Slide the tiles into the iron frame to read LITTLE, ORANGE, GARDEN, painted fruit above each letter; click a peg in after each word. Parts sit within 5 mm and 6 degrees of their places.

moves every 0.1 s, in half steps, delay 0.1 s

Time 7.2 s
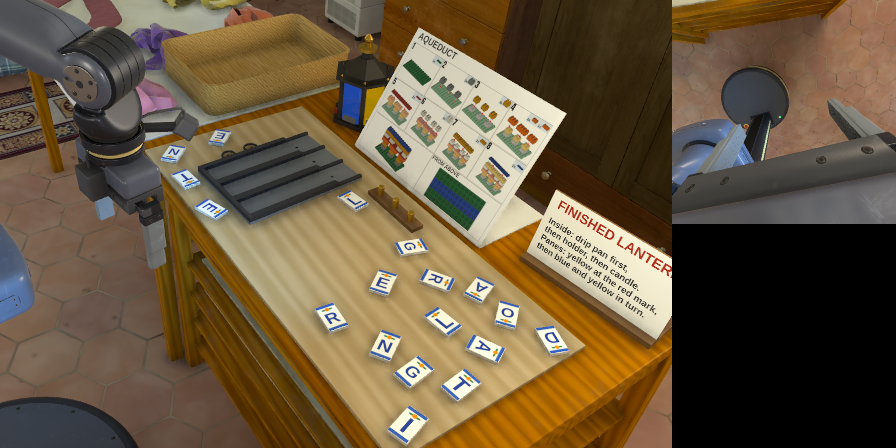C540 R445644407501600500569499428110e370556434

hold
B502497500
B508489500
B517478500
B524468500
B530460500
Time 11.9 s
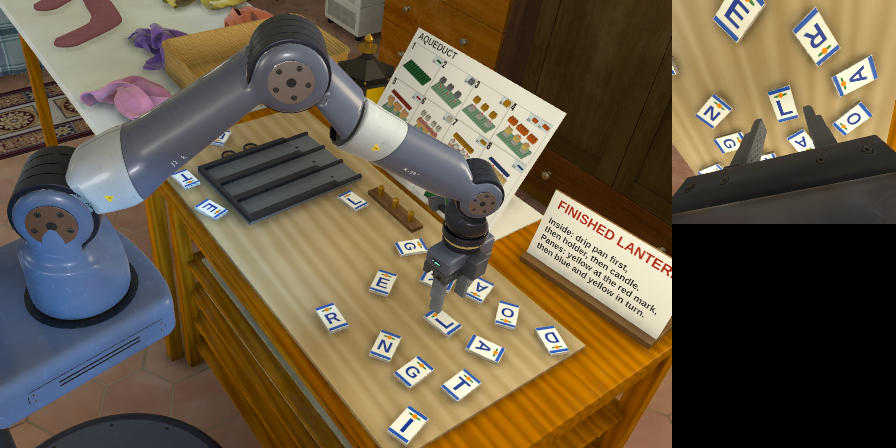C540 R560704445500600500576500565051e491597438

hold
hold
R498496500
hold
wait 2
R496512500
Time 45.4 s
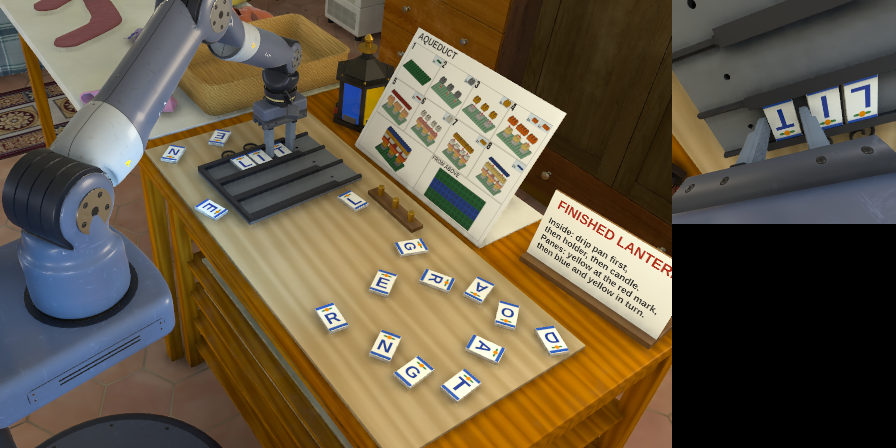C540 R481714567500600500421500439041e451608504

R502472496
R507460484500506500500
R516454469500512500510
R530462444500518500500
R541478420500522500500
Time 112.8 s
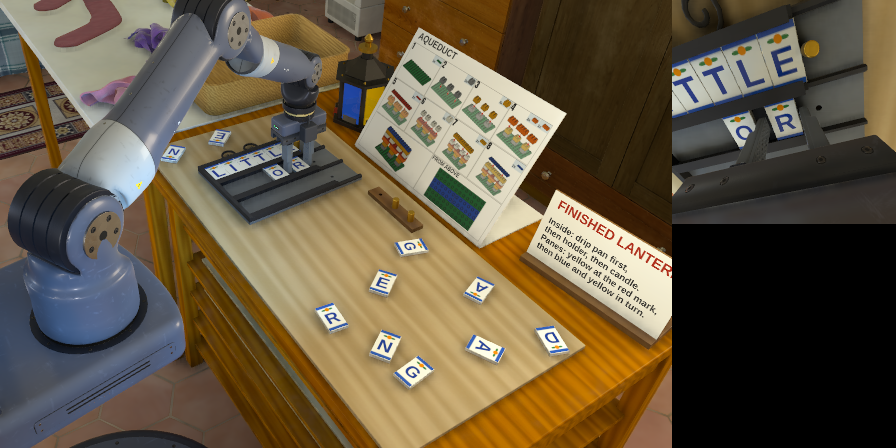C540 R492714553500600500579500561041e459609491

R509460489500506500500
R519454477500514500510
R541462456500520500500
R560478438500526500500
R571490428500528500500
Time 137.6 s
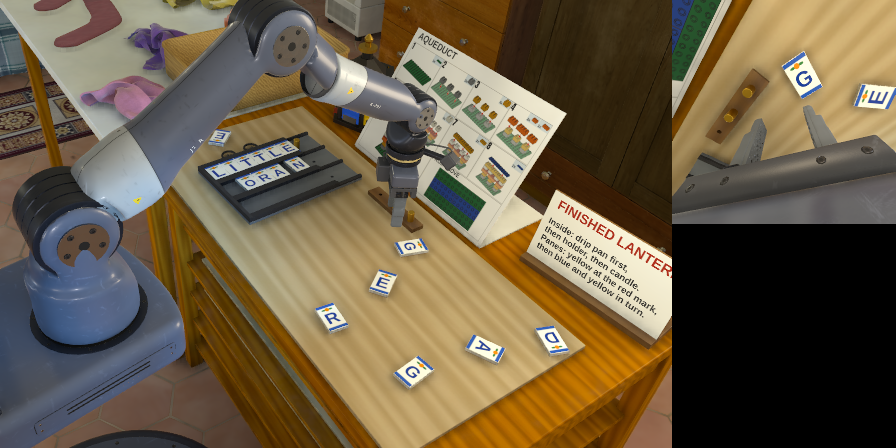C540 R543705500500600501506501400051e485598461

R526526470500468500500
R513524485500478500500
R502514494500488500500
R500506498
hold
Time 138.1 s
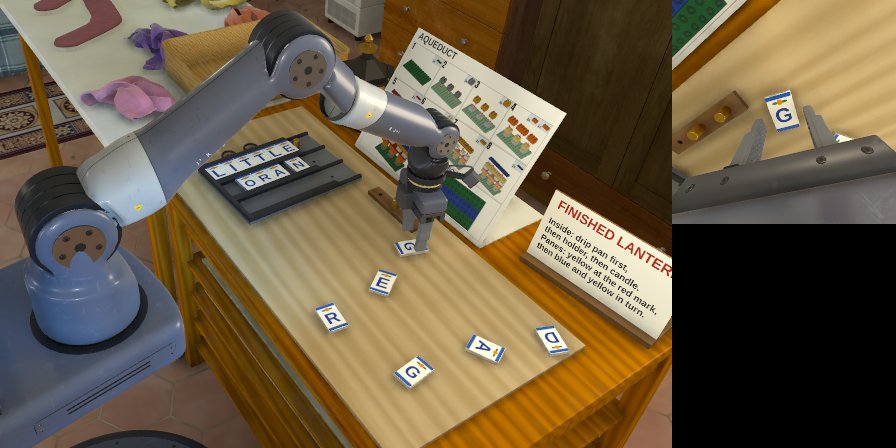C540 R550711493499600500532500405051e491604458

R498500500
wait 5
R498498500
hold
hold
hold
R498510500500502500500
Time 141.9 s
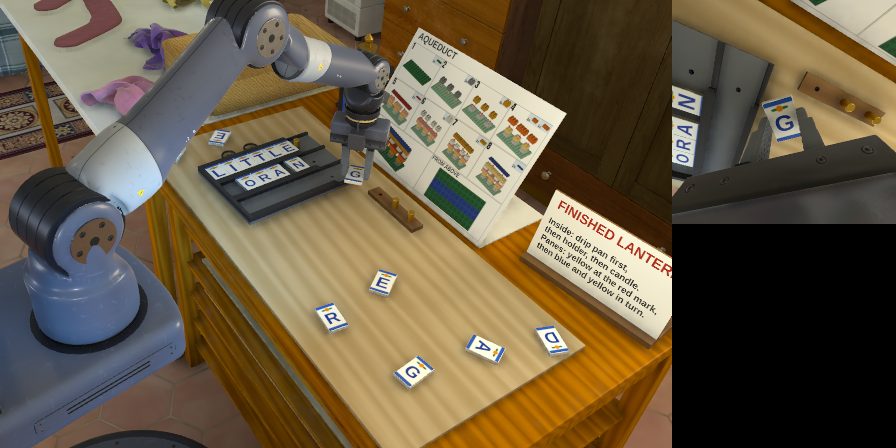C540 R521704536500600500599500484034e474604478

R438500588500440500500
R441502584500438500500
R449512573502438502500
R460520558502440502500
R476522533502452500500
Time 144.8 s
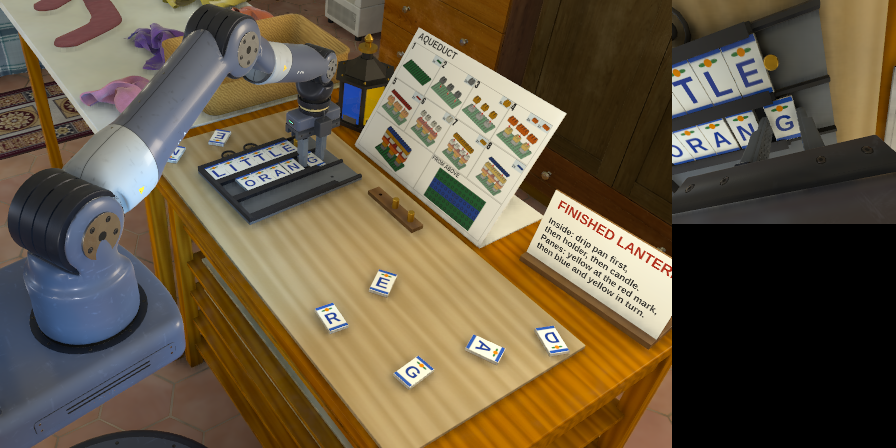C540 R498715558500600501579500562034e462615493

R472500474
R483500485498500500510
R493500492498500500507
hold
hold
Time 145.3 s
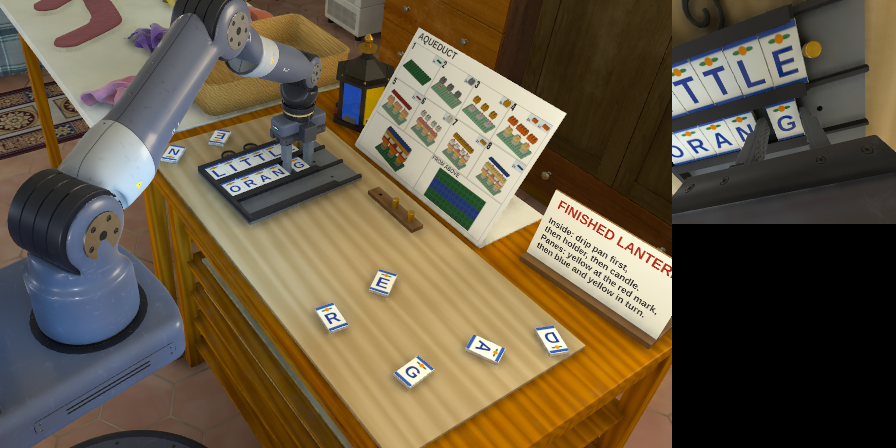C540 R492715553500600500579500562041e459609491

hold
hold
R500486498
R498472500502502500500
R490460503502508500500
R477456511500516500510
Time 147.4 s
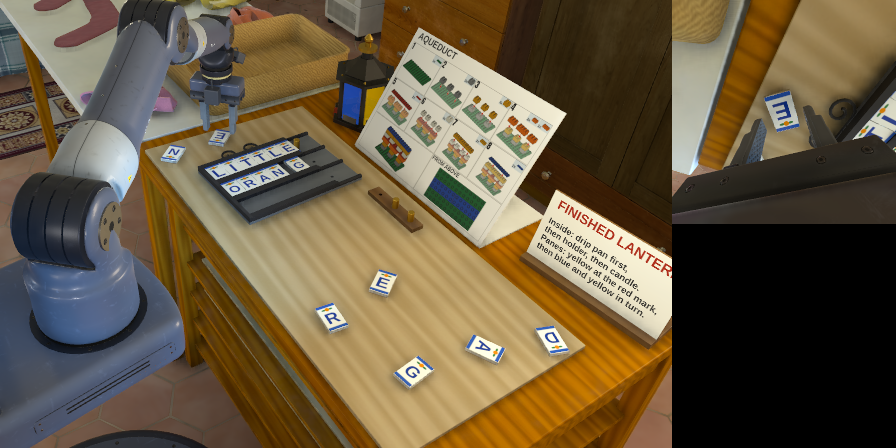C540 R446711580500600500598500482051e434619503

hold
hold
hold
R498508498
R498518500
R498522500
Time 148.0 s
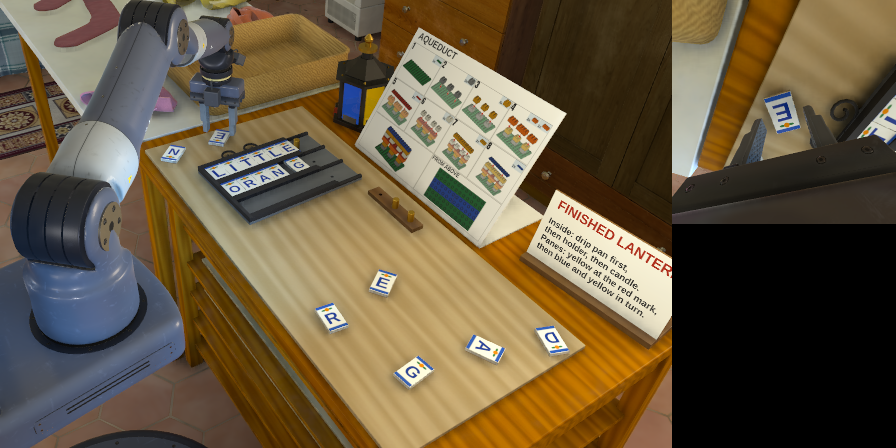C540 R446713581500600499598500482051e434620504

R500518498502500500489
R500510496
R500504496
R500500498
hold
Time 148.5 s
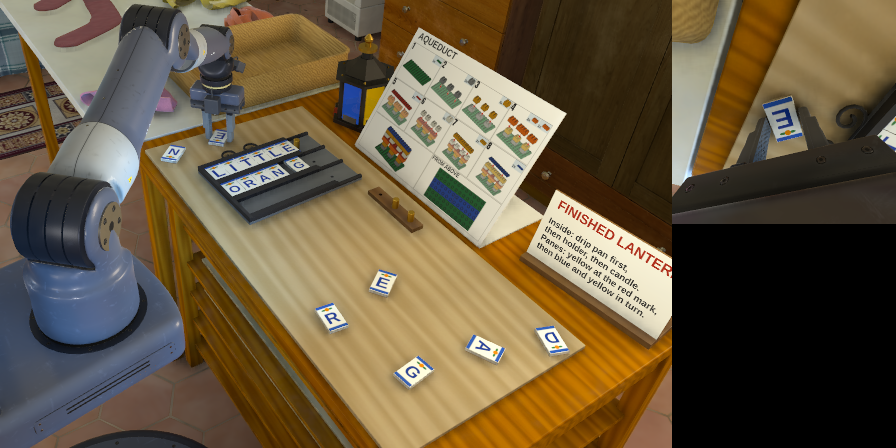C540 R446717581500600500598500482040e434622504

R500498498500500500460
hold
hold
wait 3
R500486498
R500472496500504500500
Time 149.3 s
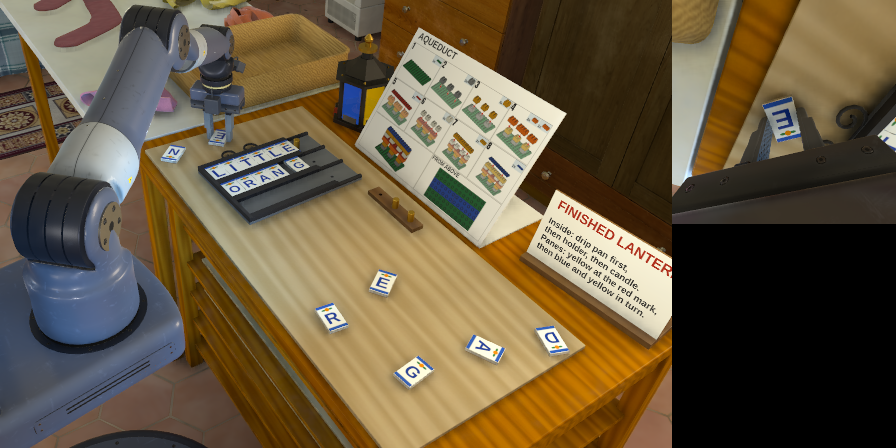C540 R446717581500600500598500482034e434623504

R506458494500520500500
R519450491500540500500
R545452483500562500500
R572464474500576500500
R586480469500582500500
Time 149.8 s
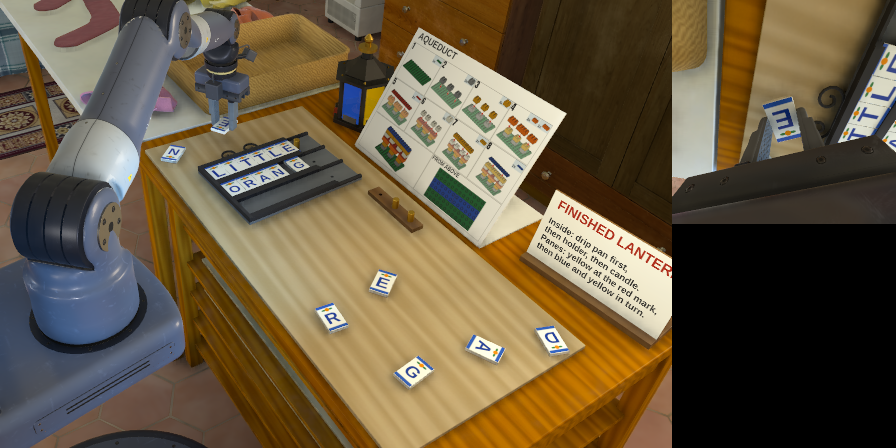C540 R451707579500600500589500454034e436616502

R590492470500584500500
R592498468500584498500
R592500466500584498500
R594498466500586498500
R592498468500584498500
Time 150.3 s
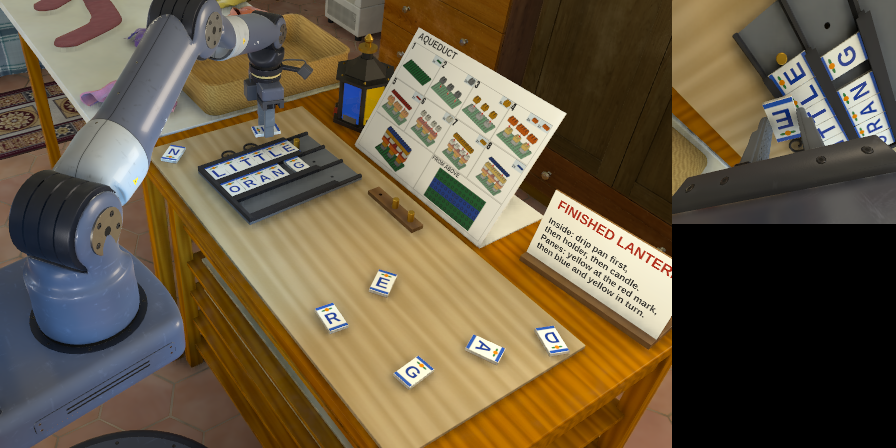C540 R476704571500600500528500404034e449613497

R592502468500584498500
R584506469500584500500
R568514476500584500500
R547522483500582498500
R525520490500566498500
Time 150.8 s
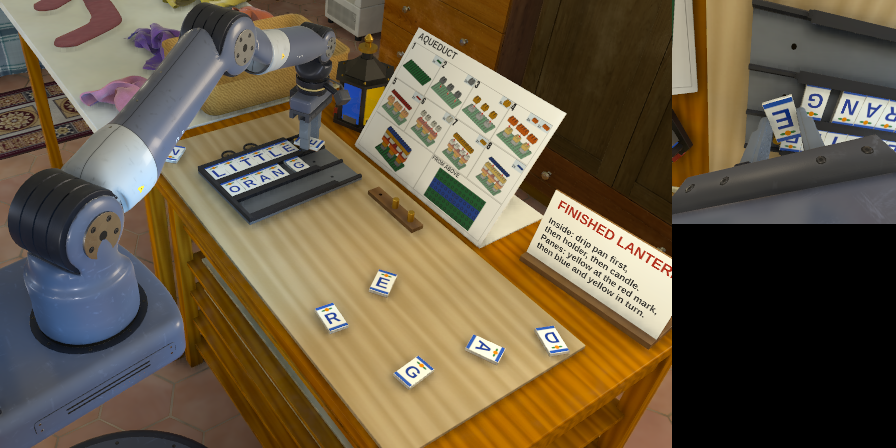C540 R499706563499600500450499413034e462617494

R510516495500546498500
R504510496502526498500
R502504498502510500500
R500500498
hold
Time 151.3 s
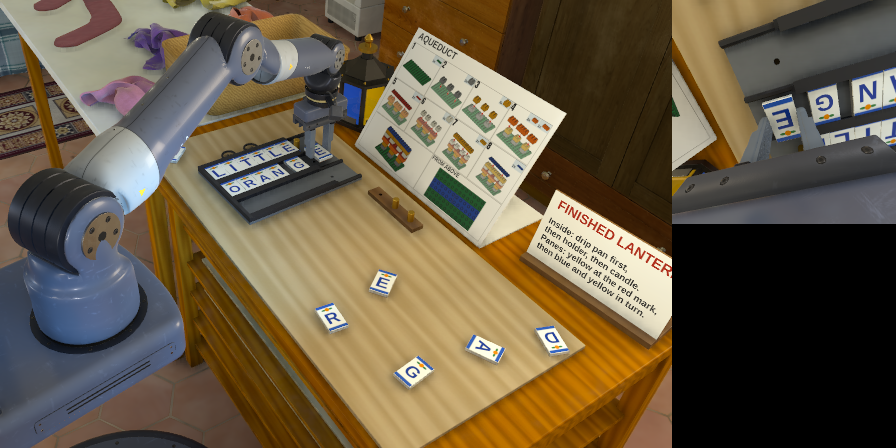C540 R503711562500600500421500438034e464620493

hold
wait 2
R500504498
R500512498500502500500
R498514498
R498512498
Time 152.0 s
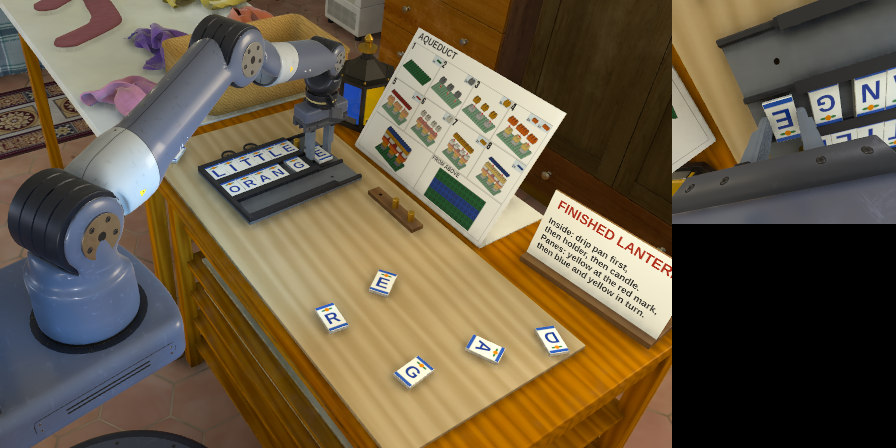C540 R503712562500600500421500439034e464621494

R500508498
R500504496
R494500494
R491500489
R485500487
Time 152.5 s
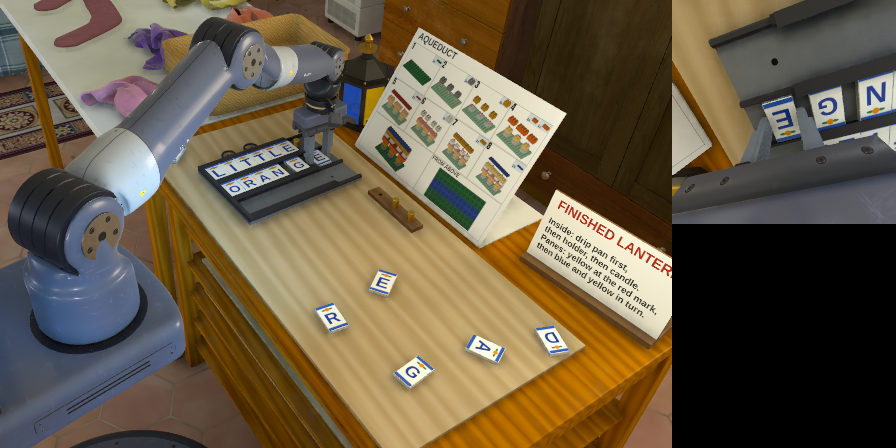C540 R502715562500600500421500439034e464622494

R483500485
R485500485
R491500489500500500510
R496500494500500500507
hold
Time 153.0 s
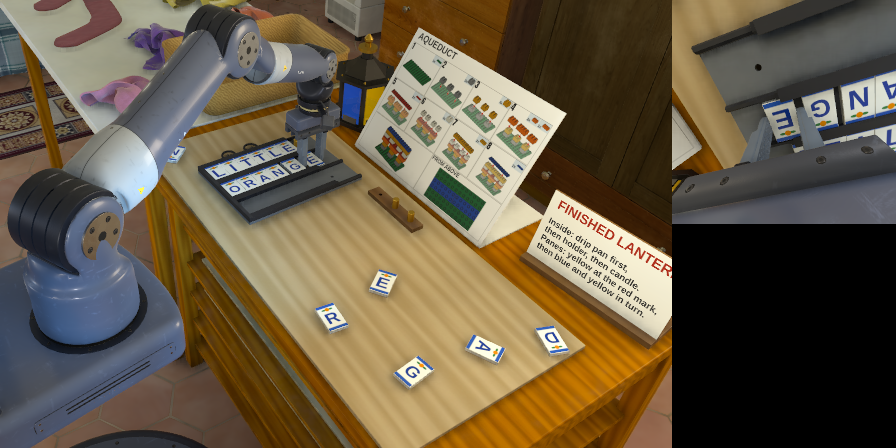C540 R499715559500600500421500439037e463617493

hold
R500496498498500502500
R500492498491500509500
R500490500485500517500
R500492500483500523500
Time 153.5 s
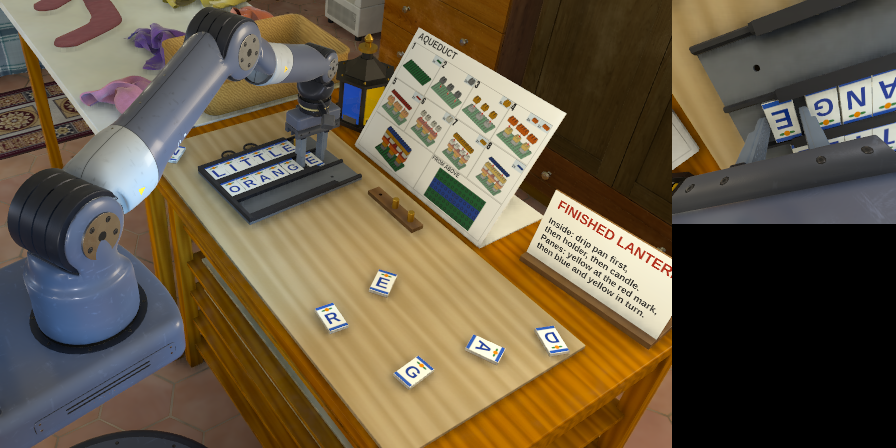C540 R499714559497600497421496439041e463619494

R498492496485500523500
R493494490491500513500
R487498487
R485496487
R487498487
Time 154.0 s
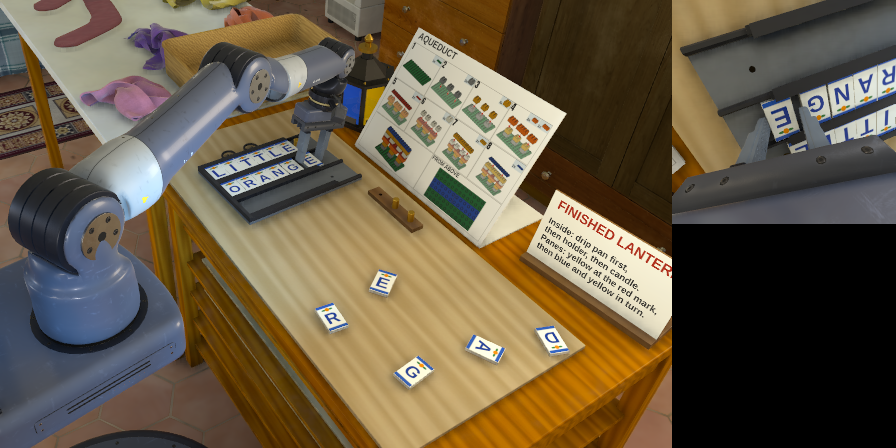C540 R497713558482598487423478441041e466632495

R491498489
R494498494
R496498496
hold
R500498498
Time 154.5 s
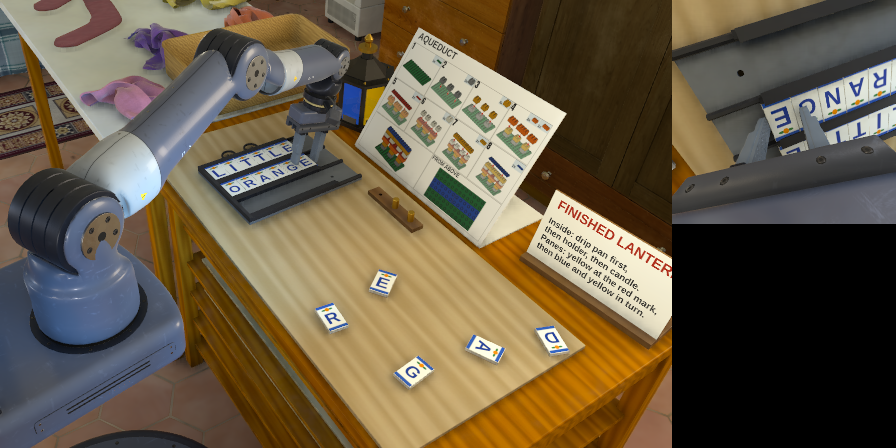C540 R495713556482598487423478441041e465627495

hold
R500496498
R502486498502500496500
R504474498507500490500
R515462491511500487500
R529454482513500485489
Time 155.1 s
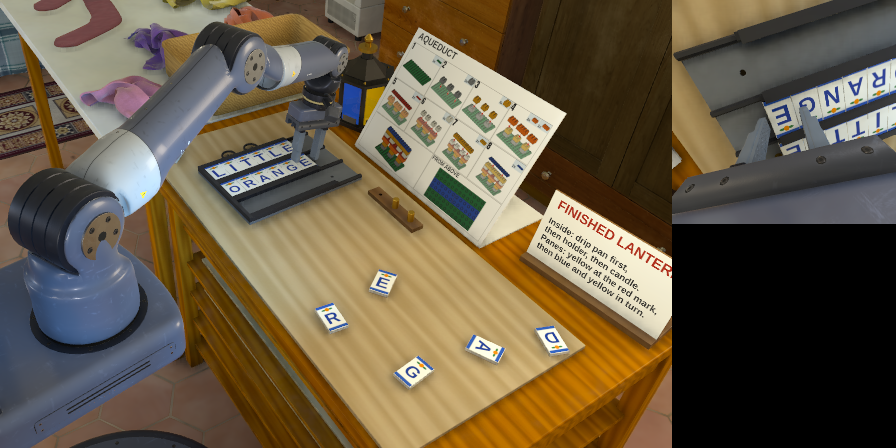C540 R496710556486598489422482440041e465622494

R554464465513500483500
R575480449511500485500
R586490439509500491500
R586496437
R586498437
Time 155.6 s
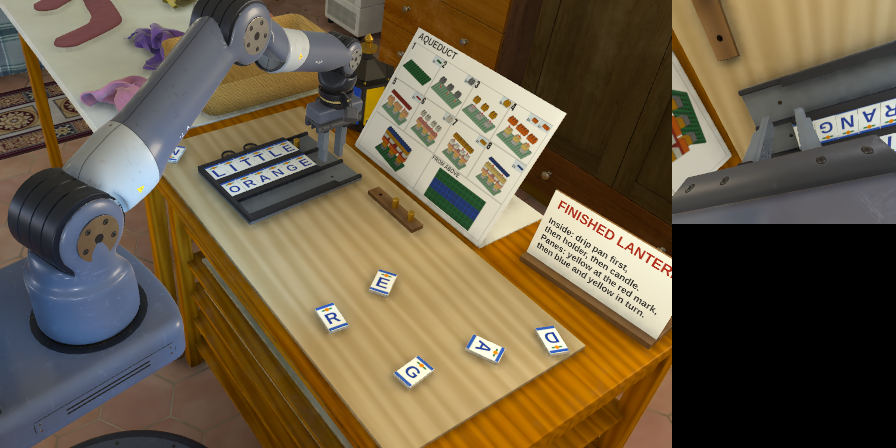C540 R512703546499600500421499439030e468607484

R584498437500500498500
R584498437
R582500439
R569504448
R555508459
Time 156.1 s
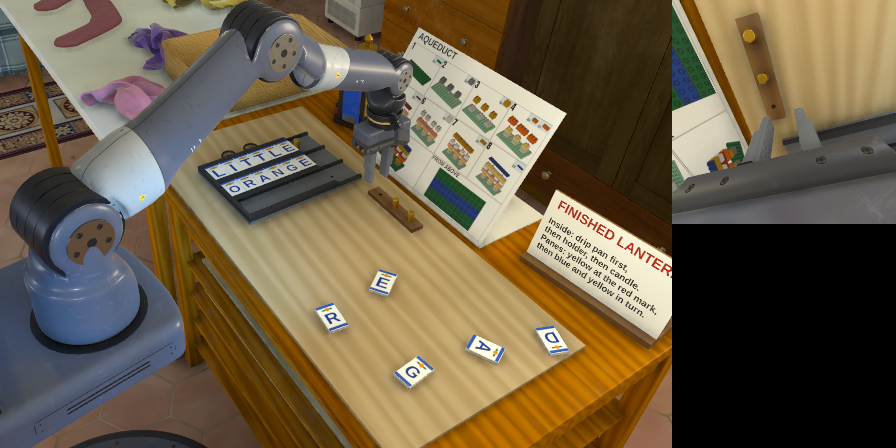C540 R535703529500600500421500439030e480608475

R536510472
R519512485
R508508493500500500500
R502504496
R498502498
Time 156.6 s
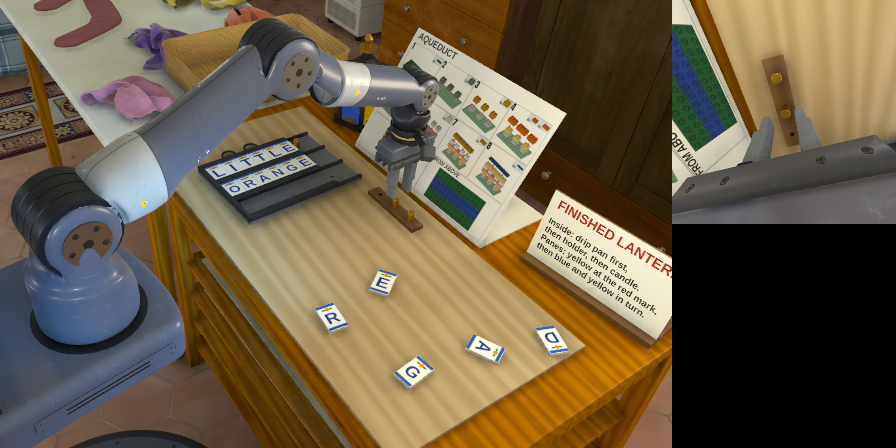C540 R545706522500600500421500439030e486613472

hold
hold
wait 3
R498498500
hold
hold
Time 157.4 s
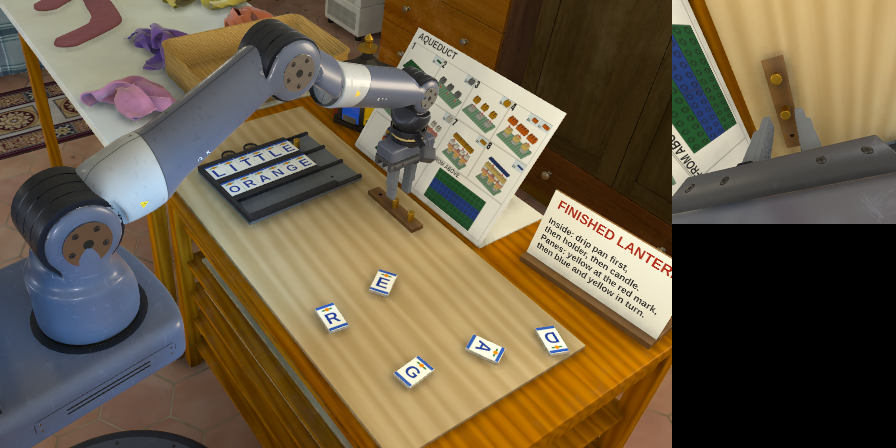C540 R544706522500600500421500439030e486613473

hold
R496510500
R494520500
R496522500
R500518498500500500496
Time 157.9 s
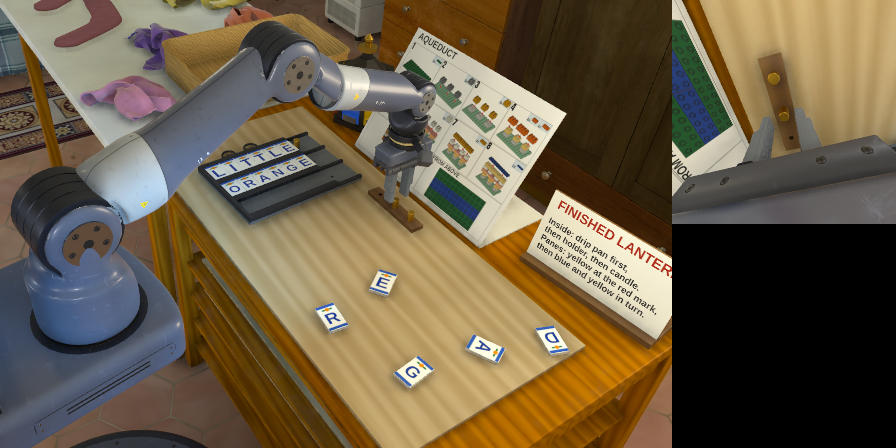C540 R544710523500600500421500439030e486614473

R500512498
hold
R498500498
R498500498500500500474
hold
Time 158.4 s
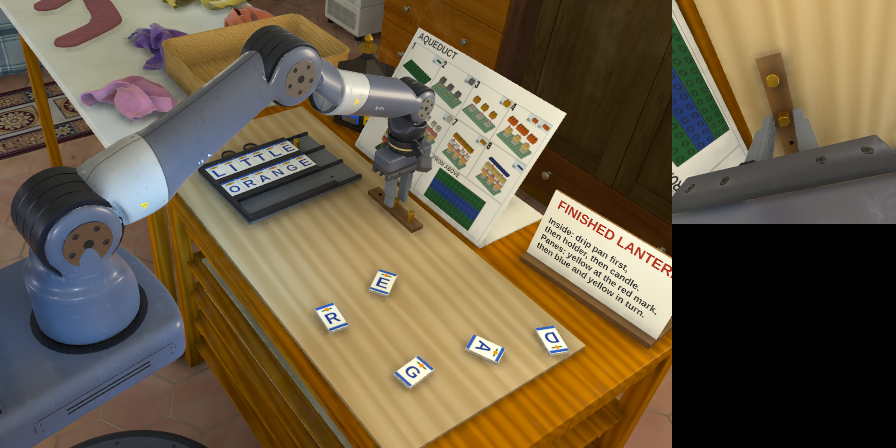C540 R544712523500600500421500439021e486616474

R500498500
hold
hold
hold
R498484498
R498468498
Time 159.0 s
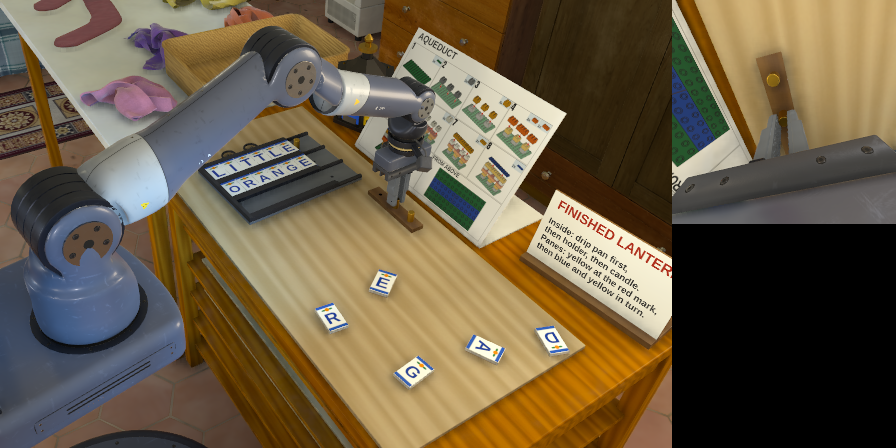C540 R544712523500600500421499439012e486616474

R492452505
R479448517
R456458535
R434472554
R424488565
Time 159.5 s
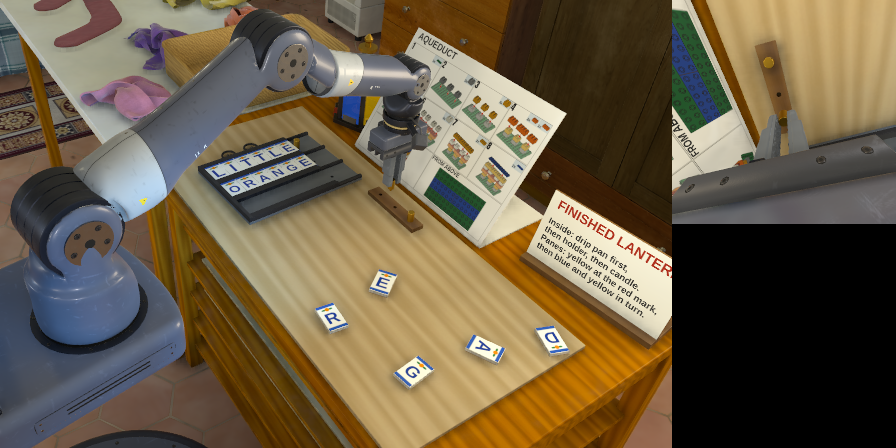C540 R539701527500600500421500439012e482609474

R420494567
R420498565
R419498569
R422500567
R426502563
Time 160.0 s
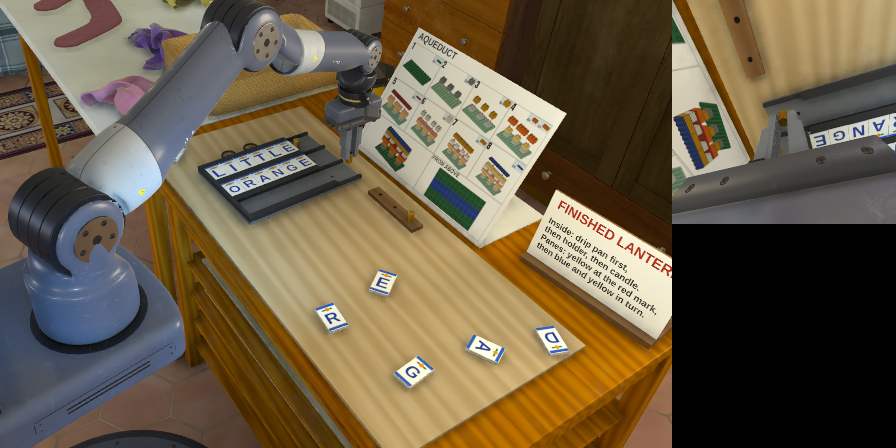C540 R517700546500600499421499439012e470608484

R434508554
R449514541
R470516524
R485516511
R494512502
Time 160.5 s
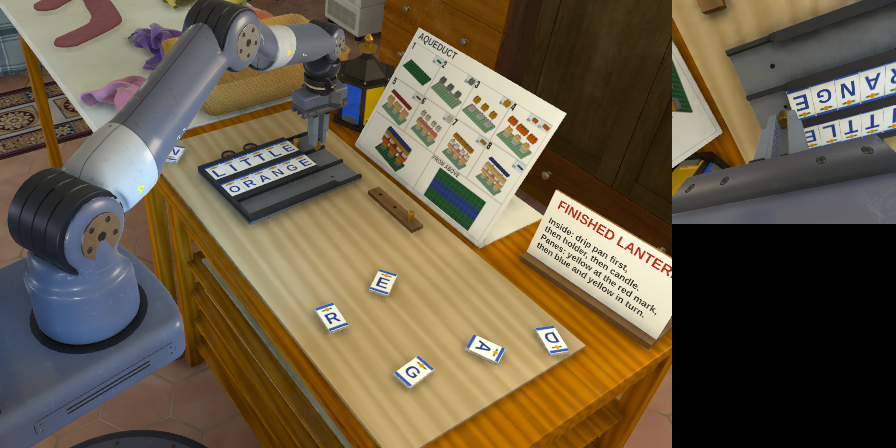C540 R501703560500600499421499439012e463613491

R498504498
R500500498
hold
hold
hold
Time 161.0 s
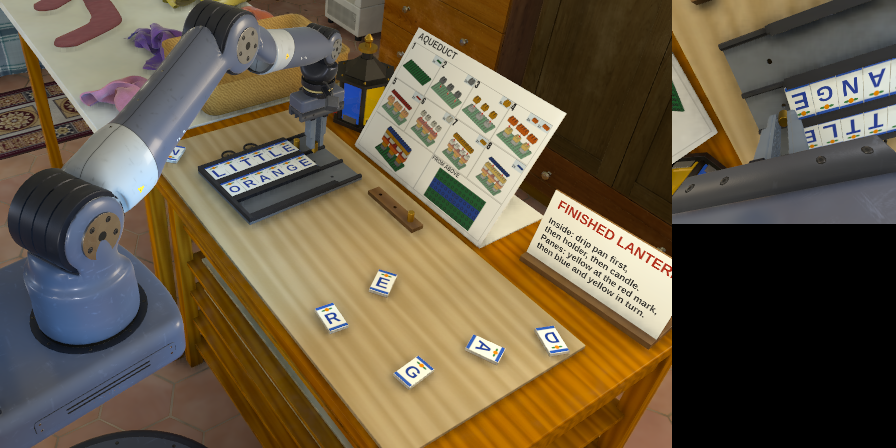C540 R501705561499600500421499439012e462615492

hold
hold
R500498496
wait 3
R500508498
R500520498
R500522498
R500516498502500498500
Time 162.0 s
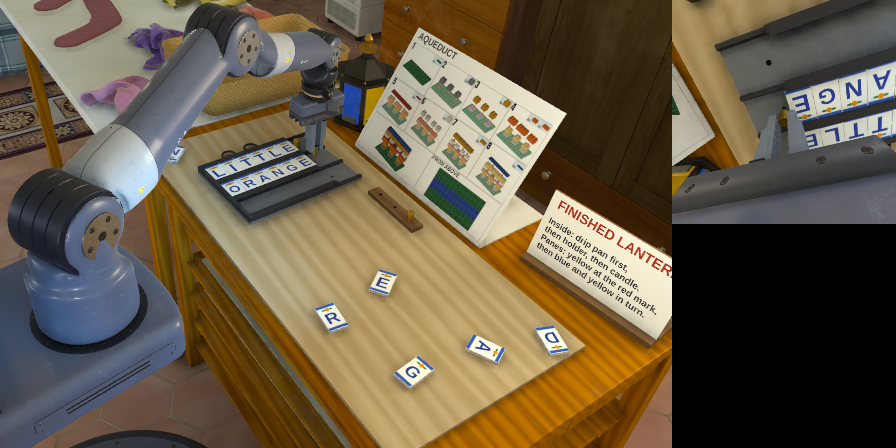C540 R501708560499600499421499439012e463616493

R500510498
R498508498
R498508498
R500510496
R498514496
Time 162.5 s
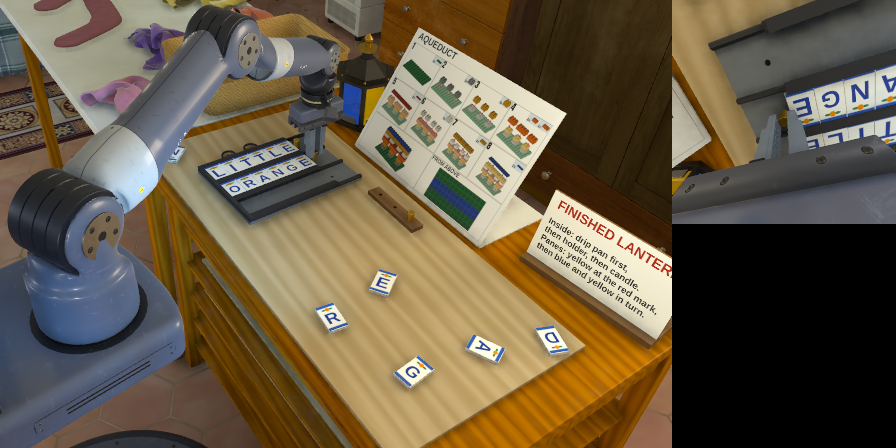C540 R501711561500600500421501439012e463617493

R498520494
R498524494
R498528494
R499534492
R499532492
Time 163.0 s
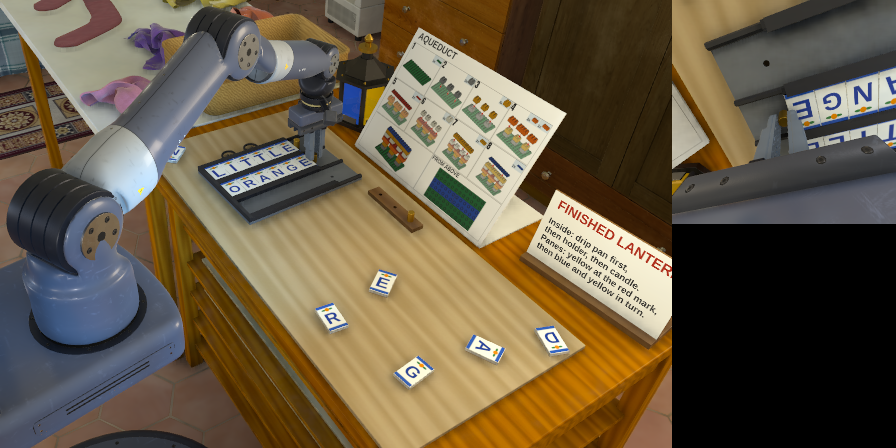C540 R501712560501600501421501439012e463618493

hold
hold
R499524492
R498516494
R498506496
R498498496
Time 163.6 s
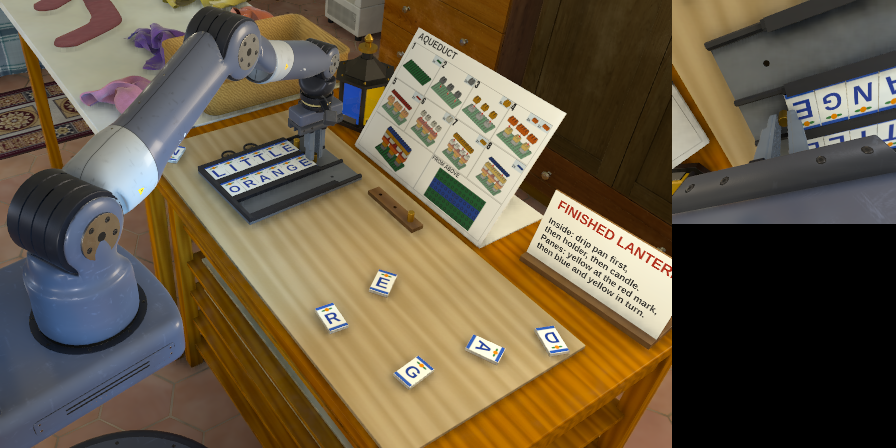C540 R501712560500600501421501439012e463618493

R498496496
hold
hold
R500496496498500500512
hold
hold
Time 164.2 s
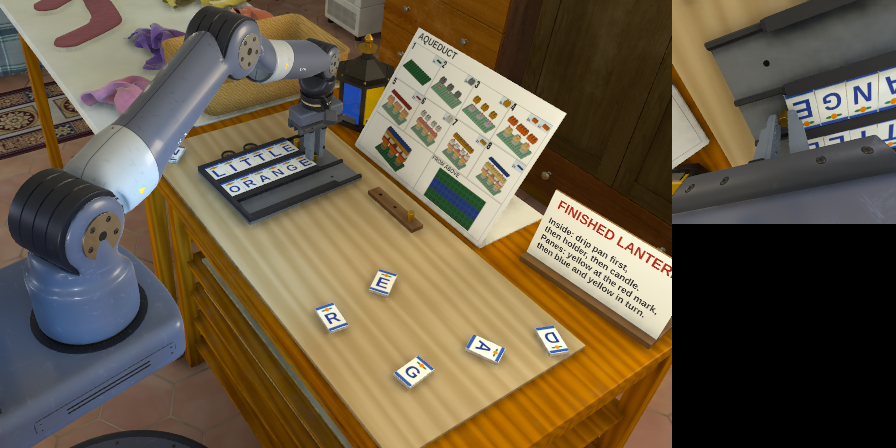C540 R501712560500600500421500439017e463618493

hold
R500492498
R500482498
R503470488502496500500
R508464470502490502500
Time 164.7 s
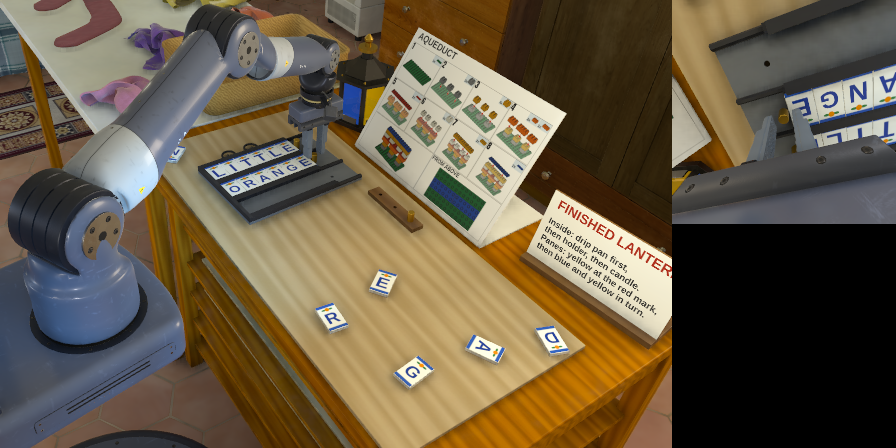C540 R501710560500600500421500439024e463617493

R516468445500482502527
R523482421500474500500
R530490406500470500500
R531494398500470500500
R531498398500472500500
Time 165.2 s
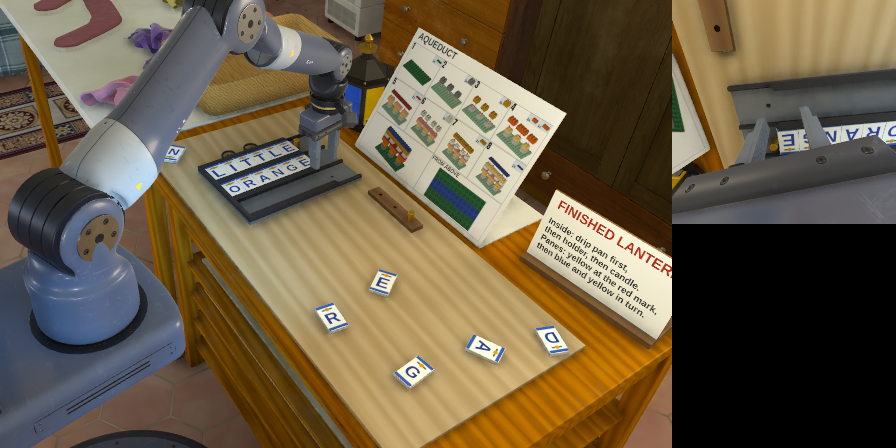C540 R507704541500600500436500423047e465602484

R531498398500470500500
R530498400498470502500
R531498398498470502500
R530500400500470500500
R530498400500470500500
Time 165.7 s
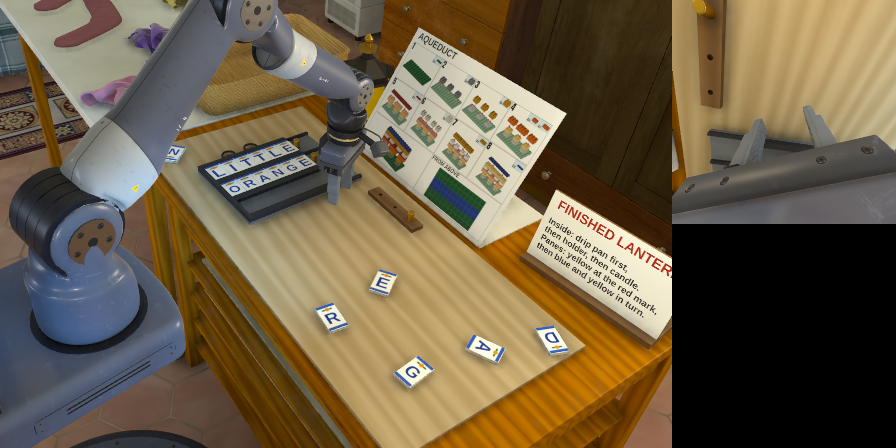C540 R515704513500600500460500408051e470590470

R531498398500470500500
R528498400500472500500
R530498400500470500500
R530498402500470500500
R531500398498470500500
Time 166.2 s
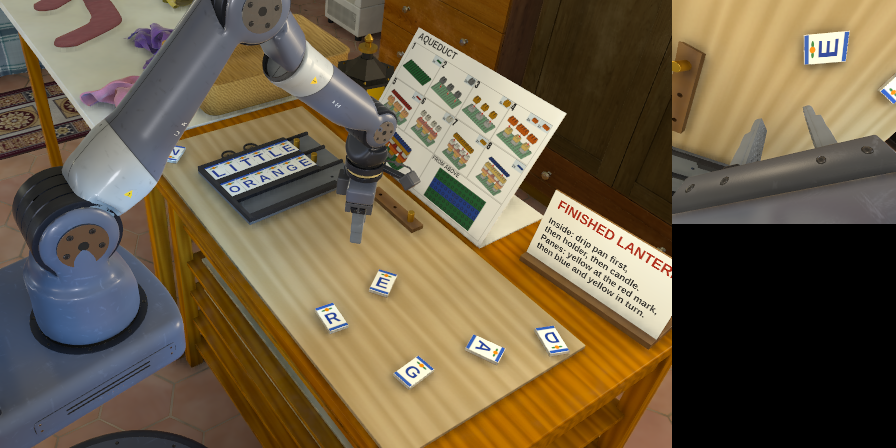C540 R524704486500600501488501401051e475584455

R530500400498470500500
R530498402500470500500
R530498400500470500500
R529500398500470500500
R530500402500470500500
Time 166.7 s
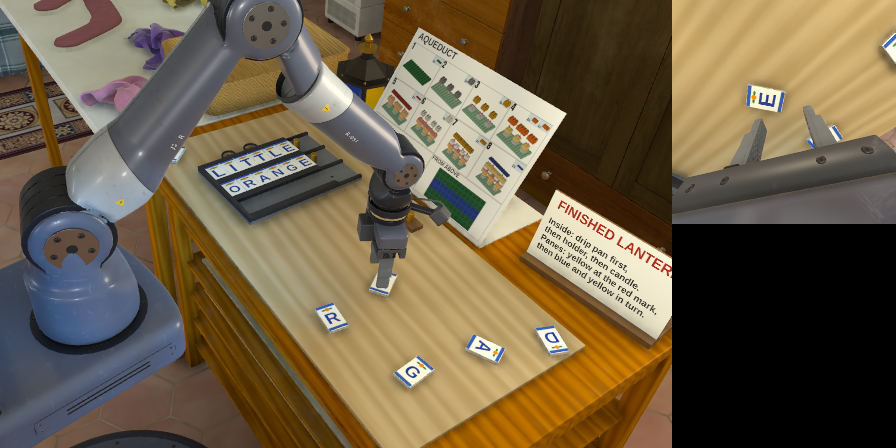C540 R533704458500600500517500401051e480581441

R530498402500470500500
R530498400500470500500
R530500402500470500500
R530504404498470500500
R526512413498470500500
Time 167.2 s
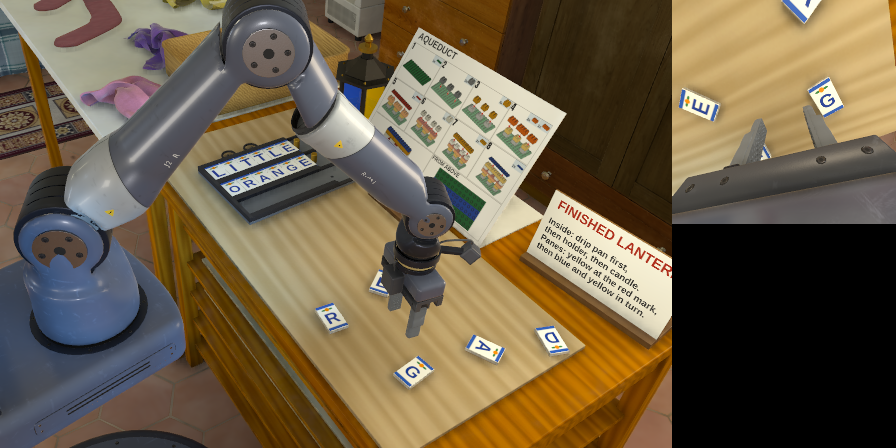C540 R541704430499600501544501410051e485582426

R520522433500470498500
R513526457500474498500
R505524478500480500500
R501518492498488500500
R500510498498494500500
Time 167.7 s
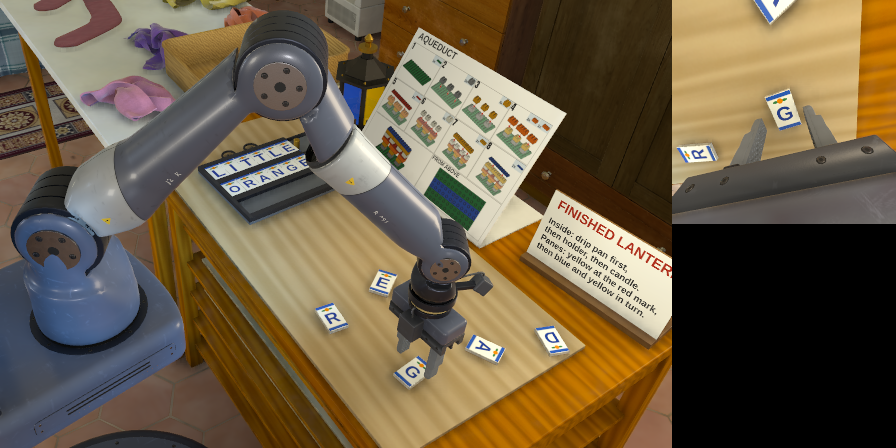C540 R545711417500600501564501423051e490587417

R498504500
hold
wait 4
R498498502
R498500504
R498500502
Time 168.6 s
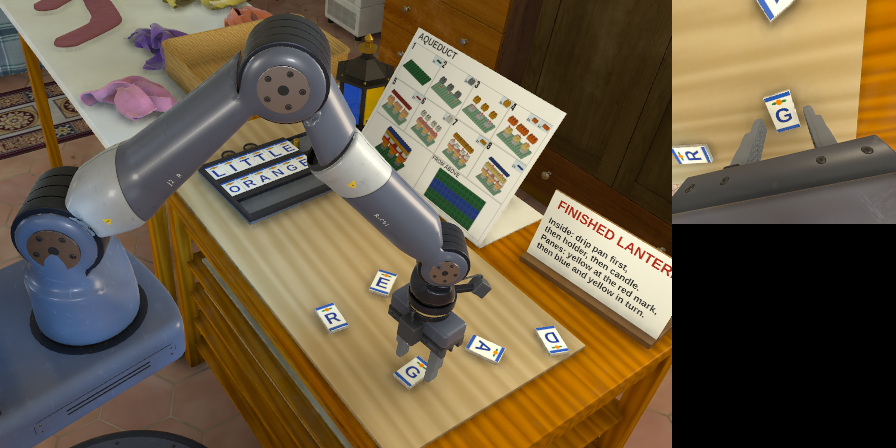C540 R545712417500600500565500424051e491588417

hold
hold
R498508500500498500500
R498518500500496500500
R500522500
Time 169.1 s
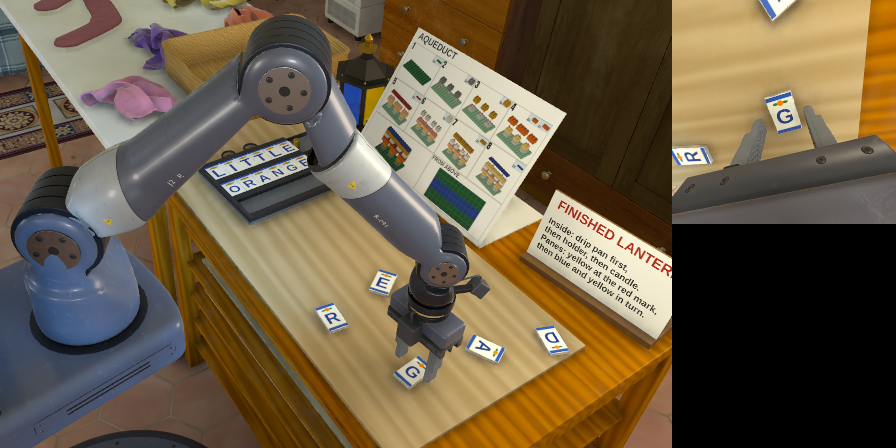C540 R545713417500600500565500424051e491589418

R500518500500498498489
R500512500
R498506500
hold
hold
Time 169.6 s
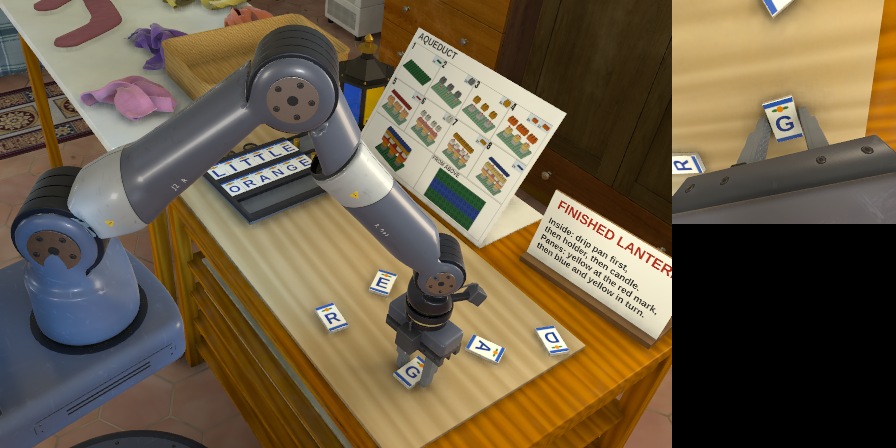C540 R545717417500600500566500425040e494591418

R498498500500500500460
hold
hold
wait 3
R500488500
R498474500
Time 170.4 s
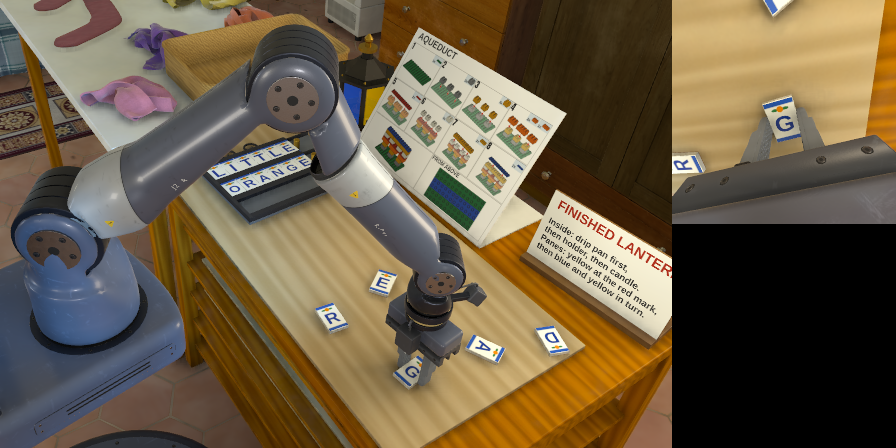C540 R545717417500600500566500425034e494591418

R496458508500494500500
R493448522500486500500
R487452551500478500500
R479466579500472500500
R476482593500470502500
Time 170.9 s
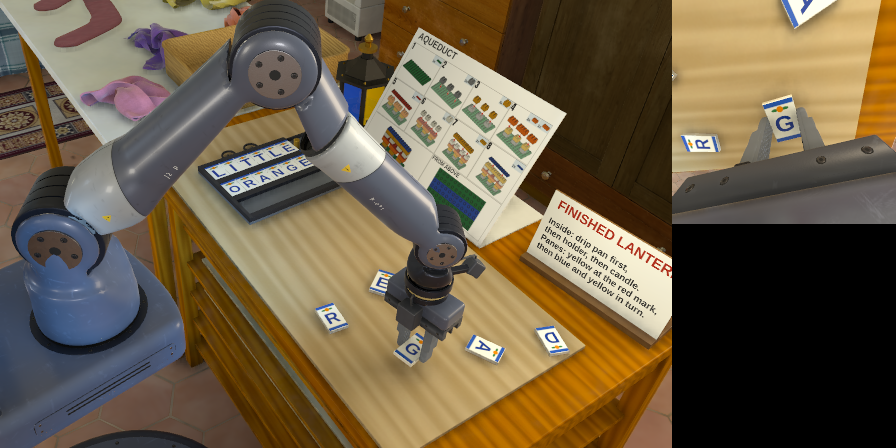C540 R544706423500600500574500432034e488584421

R474494599502470502500
R474498601502470500500
R474498601502470500500
R474500601500470500500
R476500601500470500500
